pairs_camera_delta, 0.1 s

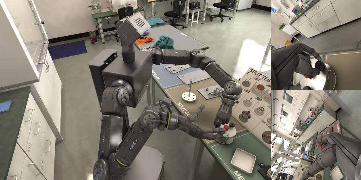R 252 94 578, 91 -34 25, 42 72 -56, 81, tips 13 -10 103, 18 89 104, 3 90 105, -11 90 102, -24 88 86. L 449 180 953, 8 80 60, 57 -52 63, 6, tips 2 -26 105, 23 -51 105, 6 -38 58, -8 -35 52, -18 -34 47. Base. Camera 852, -8 -79 -60

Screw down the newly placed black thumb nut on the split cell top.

R: position x=+0 y=+0 z=+0 | L: position x=+0 y=+1 z=+0 rotation rx=+0.0 ry=+0.0 rz=+0.0 grip=-6 thumb thumb_x=+0 thumb_y=-9 thumb_z=-2 index index_x=+0 index_y=+7 index_z=-2 middle middle_x=+0 middle_y=+0 middle_z=-1 ring ring_x=+0 ring_y=+0 ring_z=-1 little little_x=+0 little_y=+0 little_z=+0 | base forward=+0 left=+0 turn_left=+0.0
